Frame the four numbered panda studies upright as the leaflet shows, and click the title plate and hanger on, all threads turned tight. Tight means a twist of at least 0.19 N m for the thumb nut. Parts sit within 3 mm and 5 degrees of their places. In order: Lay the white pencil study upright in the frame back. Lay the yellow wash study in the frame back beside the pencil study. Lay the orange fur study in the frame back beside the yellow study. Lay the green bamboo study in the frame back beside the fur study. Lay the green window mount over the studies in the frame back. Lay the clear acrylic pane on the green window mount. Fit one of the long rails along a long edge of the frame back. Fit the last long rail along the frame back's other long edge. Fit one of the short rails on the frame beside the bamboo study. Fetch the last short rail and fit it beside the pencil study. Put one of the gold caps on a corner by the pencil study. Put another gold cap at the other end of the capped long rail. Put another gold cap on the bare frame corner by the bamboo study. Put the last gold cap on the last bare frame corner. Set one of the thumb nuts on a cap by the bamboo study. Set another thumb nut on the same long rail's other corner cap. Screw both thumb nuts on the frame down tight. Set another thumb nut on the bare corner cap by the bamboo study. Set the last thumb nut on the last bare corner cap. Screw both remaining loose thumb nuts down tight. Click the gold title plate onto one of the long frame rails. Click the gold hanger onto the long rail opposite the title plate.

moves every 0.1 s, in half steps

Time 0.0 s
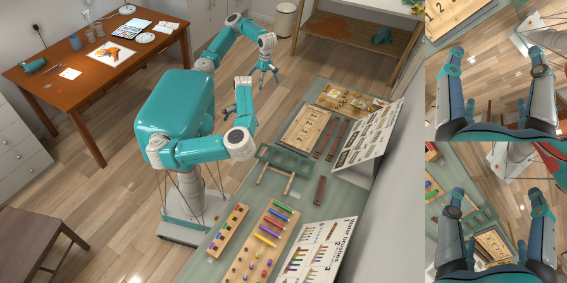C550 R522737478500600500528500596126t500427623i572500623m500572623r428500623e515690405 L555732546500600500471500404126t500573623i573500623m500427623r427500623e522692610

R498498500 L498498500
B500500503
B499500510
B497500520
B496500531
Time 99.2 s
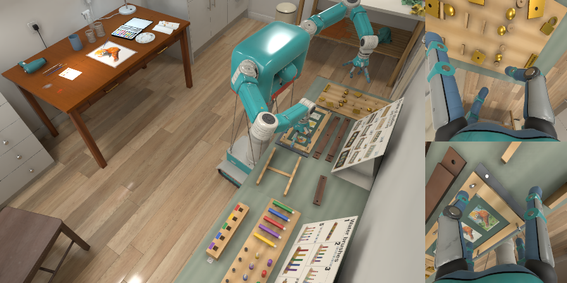C550 R601792500500600500417500555124t500432625i573500624m500569624r424500622e545723456 L701771599500600500413500451045t500529623i596500609m500471623r404500608e692702670

Rt500493498i498500499
Ri502500498
hold
R506498502500506500500t500508500i495500499m500493500r508500501
R516498504500520500500t500512500i489500499m500489500r512500500
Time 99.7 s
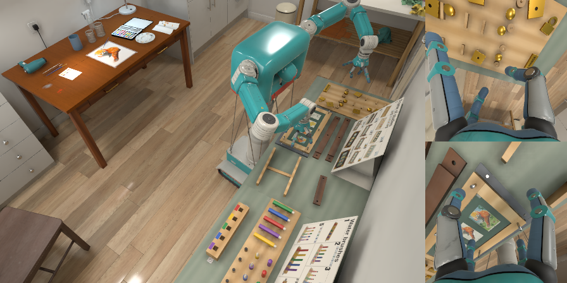C550 R603792500500600501419500558122t500432624i568500624m500568624r432500624e546723457 L701771599500600500413500451045t500529623i596500609m500471623r404500608e692702670

R534496506500538500500t500511500m500489500r511500500
R554496509500560500500t500508499i490500499m500490499r510500499
R566496511500576500500t500506500i489500500m500490500r510500500
R570496511498582500500t500505500i488500500m500489500r511500500e562510525
R574496513498584500500t500505500i488500500m500489500r511500500e562508527
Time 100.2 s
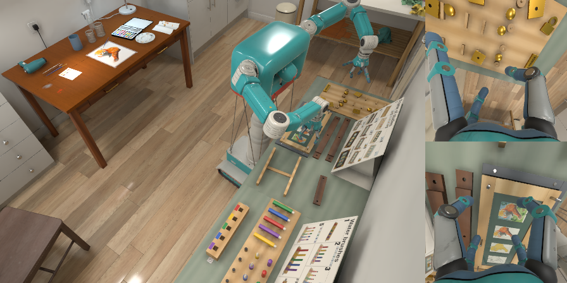C550 R619792503500600500470500595093t500445623i550500623m500551624r449500623e558727461 L701771599500600500413500451045t500529623i596500609m500471623r404500608e692702670

R574498513500584500500t500507500i488500500m500489500r511500500e560512531
R572498513500584500500t500508500i488500500m500489500r511500500e558510533
R572496513498584498500t500508500i495500500m500494500r510500500e554512535
R572496513498584498500t500508500i495500500m500495500r505500500e554512539
R572496513498582500500t500509500m500496500r504500500e554508543
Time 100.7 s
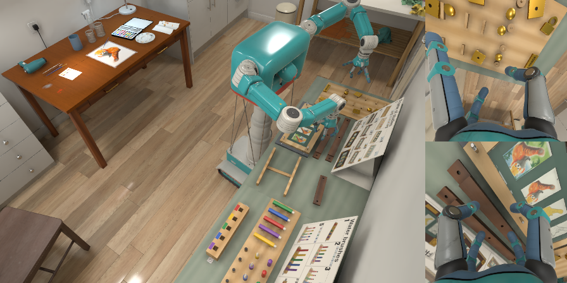C550 R637792506500600500541500591071t500455623i539500623m500540624r462500624e574730470 L701771599500600500413500451045t500529623i596500609m500471623r404500608e692702670

R572496513500584500500t500501499i496500499m500496499r504500499e556504547
R572496513500584498500t500504499i490500498m500490498r510500498
R568496511498580498500t500501500i499500500m500499500r501500500
R564496511498574498500t500506499i496500499m500495499r504500499
R550498510498558498500t500502501i504500501m500503501r496500501
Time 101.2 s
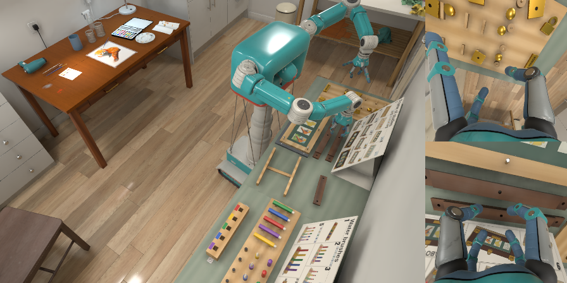C550 R658791509500600500595500532057t500463622i533500622m500533622r468500622e589731484 L701771599500600500413500451045t500529623i596500609m500471623r404500608e692702670

R528500506500534500500t500502501i503500501
R510500502500514500500
R502500500t500501500
R500500500
hold
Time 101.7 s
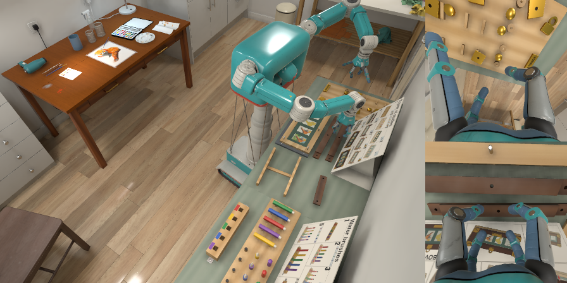C550 R661792509500600500598500522058t500464623i536500623m500536623r464500623e592731489 L701771599500600500413500451045t500529623i596500609m500471623r404500608e692702670

hold
hold
R500508502
R504520502500500498500
R506534504
R508544504
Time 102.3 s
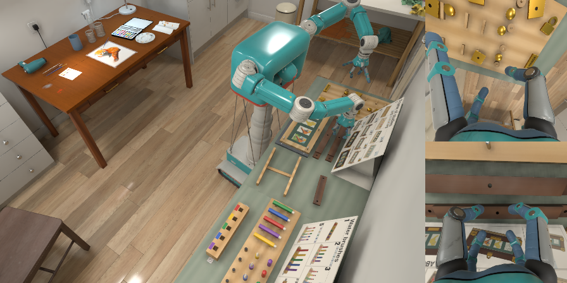C550 R662797510500600500598500522058t500464623i536500623m500536623r464500623e592734490 L701771599500600500413500451045t500529623i596500609m500471623r404500608e692702670

R506544502
R502534502
R500524502
R500518502
R498512500
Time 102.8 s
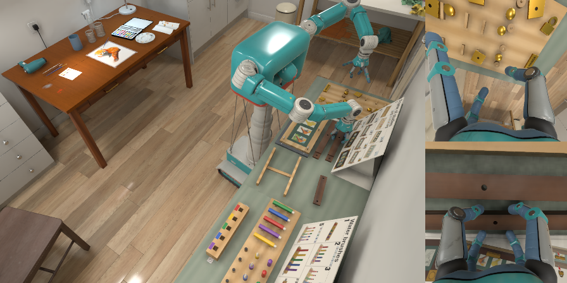C550 R663806510500600500598500522058t500464623i536500623m500536623r464500623e593739494 L701771599500600500413500451045t500529623i596500609m500471623r404500608e692702670

R498506500
hold
hold
Rt500505500i495500500m500495500r505500500
hold
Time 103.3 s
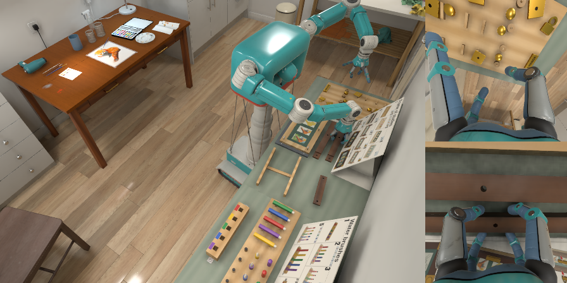C550 R663808510500600500598500522054t500466623i534500623m500534623r466500623e593740494 L701771599500600500413500451045t500529623i596500609m500471623r404500608e692702670

Rt500505500i495500500m500494500r505500500
Rt500505500i495500500m500494500r506500500
Rt500501500i495500500m500499500r501500500
Rt500505498i492500497m500492497r508500497
Rt500514495i480500492m500479492r520500492
Rt500522490i470500485m500468484r531500485
Rt500523489i469500484m500468483r531500484
Rt500522490m500469484
Rr530500485
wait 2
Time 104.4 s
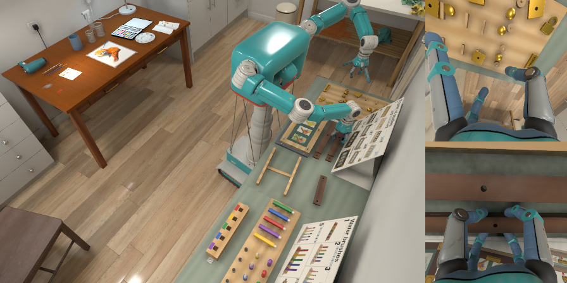C550 R663808510500600500598500522043t500472622i528500622m500529623r471500622e593740494 L701771599500600500413500451045t500529623i596500609m500471623r404500608e692702670

hold
R498494500
R500486500
R500478500
R498466502
R498454502
